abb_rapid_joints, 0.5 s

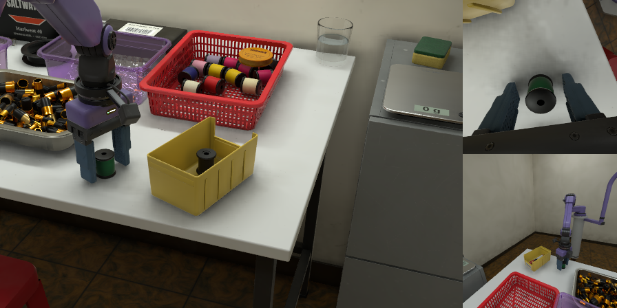R joints 1 -52 79 55 0 46 -60, 446 394 18, 0 0 -100, -93 -38 0, 60. Camera 212 -437 567, 42 74 -53, 88 -47 3
MoveAbsJ [0.5,-52.3,78.9,54.8,-0.1,46.4,-60.3], vmax, fine, tool0;
g_MoveTo 59.8;

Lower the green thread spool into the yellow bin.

MoveAbsJ [0.4,-52.2,79.1,54.6,-0.1,46.3,-60.7], vmax, fine, tool0;
g_MoveTo 19.8;
